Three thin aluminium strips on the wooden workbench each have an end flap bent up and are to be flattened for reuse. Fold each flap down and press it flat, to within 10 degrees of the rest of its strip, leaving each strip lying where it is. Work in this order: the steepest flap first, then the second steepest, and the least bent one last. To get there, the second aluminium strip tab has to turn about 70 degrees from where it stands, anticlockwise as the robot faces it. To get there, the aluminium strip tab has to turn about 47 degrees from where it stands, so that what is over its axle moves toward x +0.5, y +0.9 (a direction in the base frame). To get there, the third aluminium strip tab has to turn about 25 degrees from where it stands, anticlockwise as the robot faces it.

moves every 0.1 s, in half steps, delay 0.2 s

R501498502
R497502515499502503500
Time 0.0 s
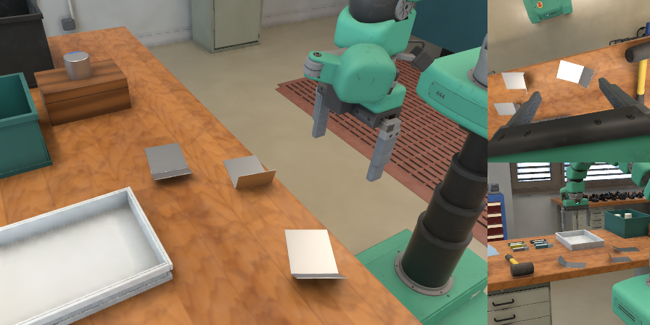C537 R541587373501600500551500414110e585498407

R484506535498502505500
R472510555495504512500
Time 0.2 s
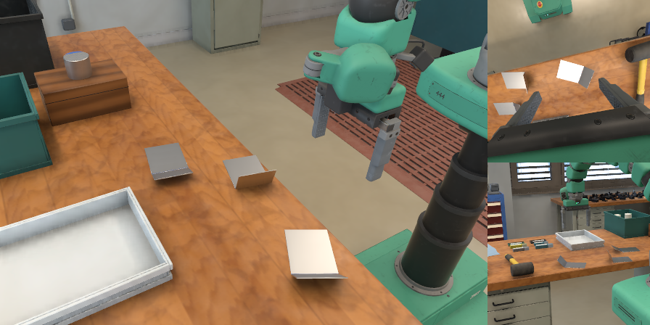C537 R541587373500600500551500414110e585498407

R459516566492506515495
R459524577492508520500
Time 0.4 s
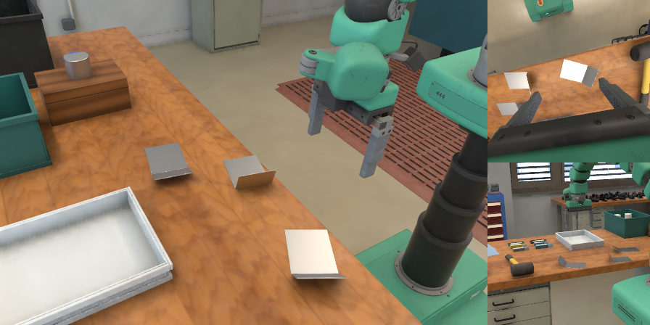C537 R539589378498600499550500414110e585497408

R454532582491510522500
R455536584490512528500
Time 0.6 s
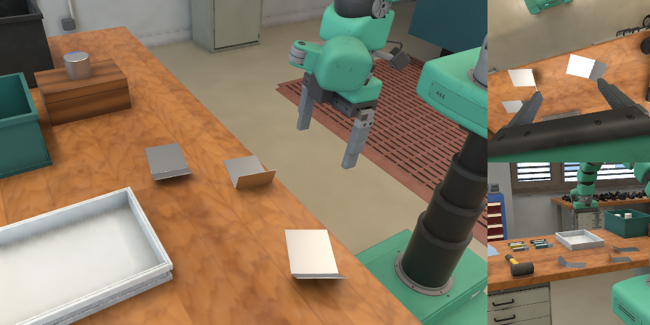C537 R534591385492600496548500412105e585496412

R453538585490512528496
R456542581490512530500
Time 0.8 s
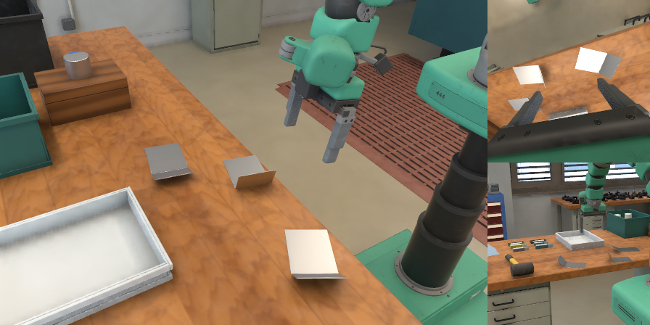C537 R531594391487599493546500411105e585495417

R455548579490512528500
R459548573491510527500
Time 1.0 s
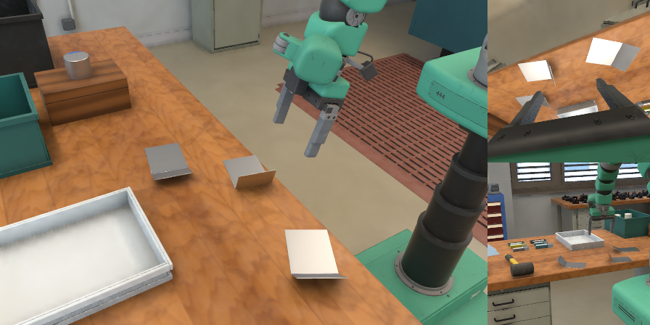C537 R525599402475596489541500409101e584496423

R461550569492510524497
R468550561495508521500
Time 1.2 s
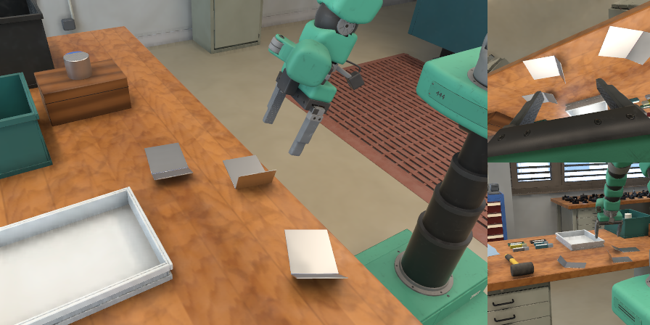C537 R521603408467594487538500407101e582498429

R473548552495508516500
R480542540497504511500
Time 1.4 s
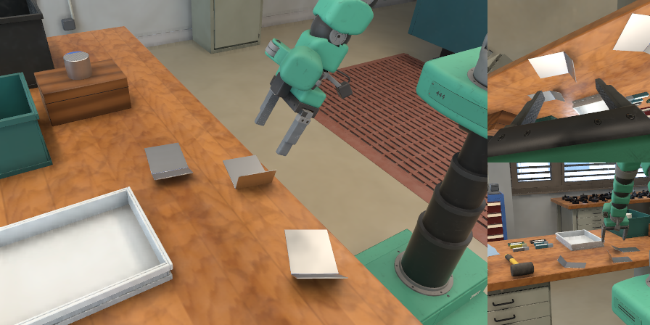C537 R517609415459590485535500406098e579501435

R485538532499502507500
R489524522
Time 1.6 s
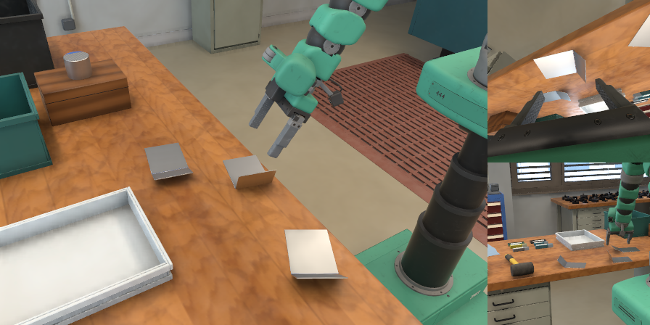C537 R513615421454587484532500405098e575505440

hold
hold
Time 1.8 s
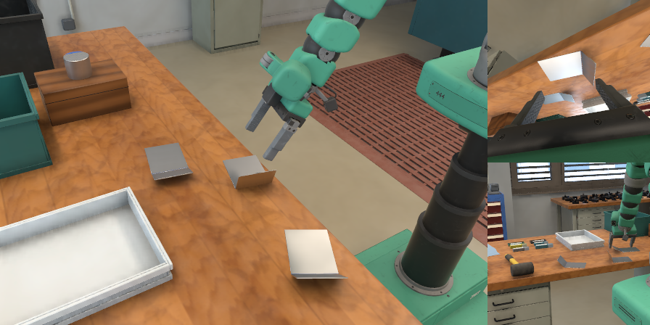C537 R512619424452586484532500405098e572509444

hold
hold
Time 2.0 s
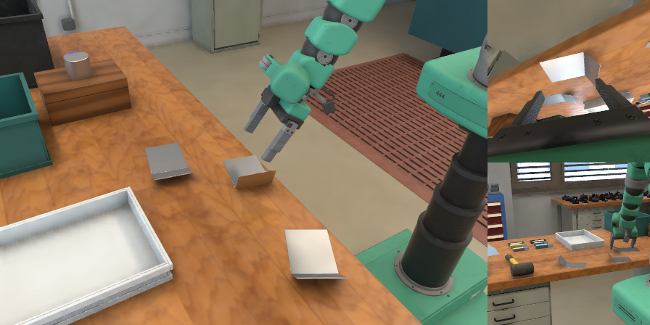C537 R511620425452586484532500405098e571510445

hold
hold
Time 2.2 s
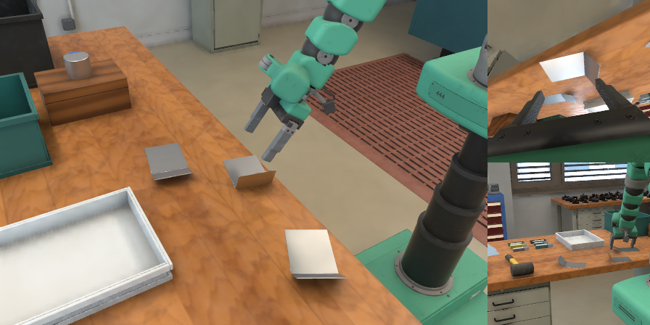C537 R512620424451586484532500405098e571510445

R501494502
hold
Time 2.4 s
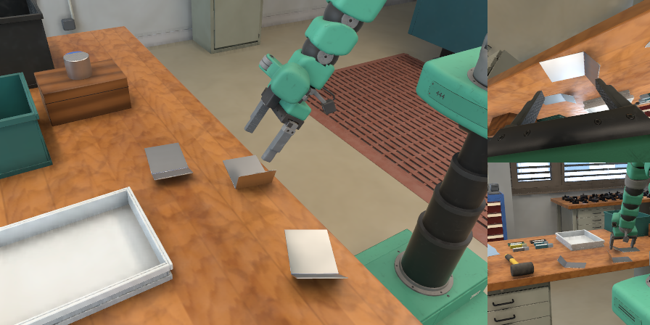C537 R512620424451586484532500405098e571510444

hold
hold
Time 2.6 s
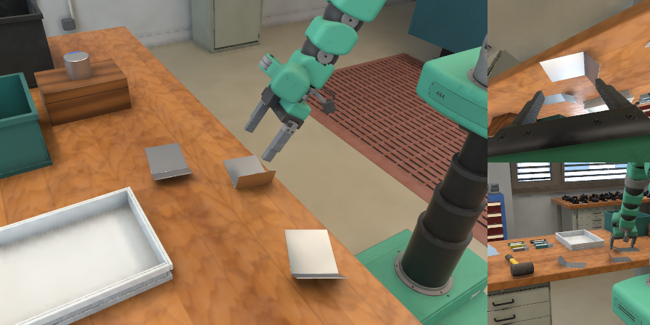C537 R512620425451586484532500405098e571510445

R483502489500502500500
R467508479
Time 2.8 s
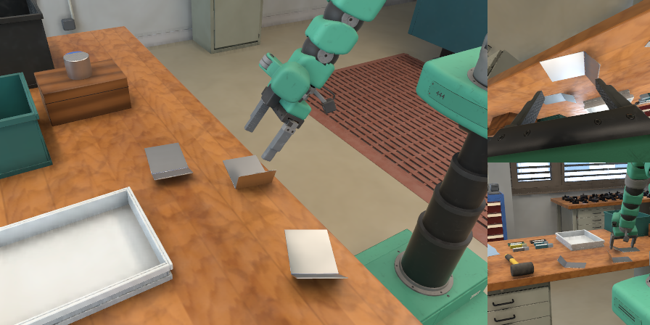C537 R512620425451586484532500405098e571510445

R466520477
R478524484498500501500
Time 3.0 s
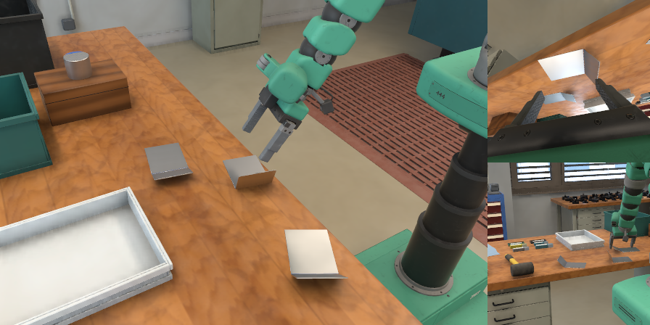C537 R509620423451586485531500405098e571510444

R488520490498502501500
R497520495
